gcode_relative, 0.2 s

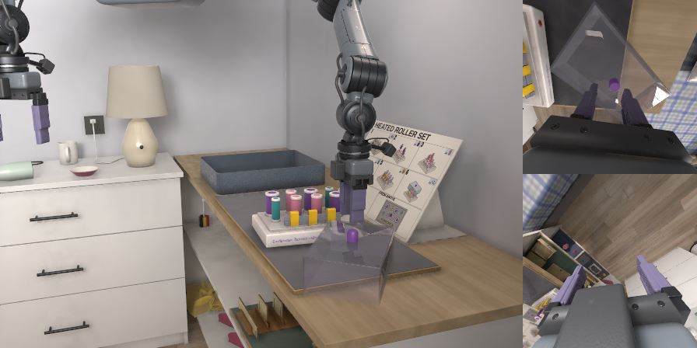R 532 -56 332, 0 0 -100, 0 -100 0, 94. L 338 582 151, 0 -1 -100, 90 43 0, 44. Base. Camera 1366 611 484, -95 -21 -24, -21 98 -1

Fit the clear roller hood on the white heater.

T2 G91 G1 X6.6 Y2.9 Z-2.8
